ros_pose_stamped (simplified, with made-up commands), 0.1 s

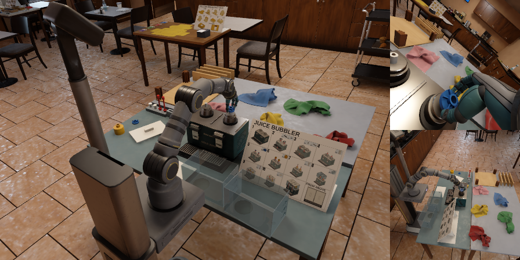R 662 84 254, 0 13 -99, 100 1 0, 39, tips 13 11 104, 17 64 106, 4 63 106. Base. Camera -460 -610 1005, 64 54 -55, 61 -79 -7
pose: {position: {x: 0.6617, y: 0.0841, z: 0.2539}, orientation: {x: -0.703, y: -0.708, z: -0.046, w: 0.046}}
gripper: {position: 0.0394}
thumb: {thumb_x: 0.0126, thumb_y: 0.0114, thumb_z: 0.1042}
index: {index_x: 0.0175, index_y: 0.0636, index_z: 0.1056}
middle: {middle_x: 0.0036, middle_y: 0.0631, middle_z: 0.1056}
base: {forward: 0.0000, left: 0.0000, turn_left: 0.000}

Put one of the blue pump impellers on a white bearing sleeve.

pose: {position: {x: 0.6618, y: 0.0855, z: 0.2523}, orientation: {x: -0.704, y: -0.709, z: -0.023, w: 0.024}}
gripper: {position: 0.0249}
thumb: {thumb_x: 0.0130, thumb_y: 0.0169, thumb_z: 0.1039}
index: {index_x: 0.0179, index_y: 0.0600, index_z: 0.1053}
middle: {middle_x: 0.0038, middle_y: 0.0613, middle_z: 0.1046}
base: {forward: 0.0000, left: -0.0002, turn_left: 0.000}
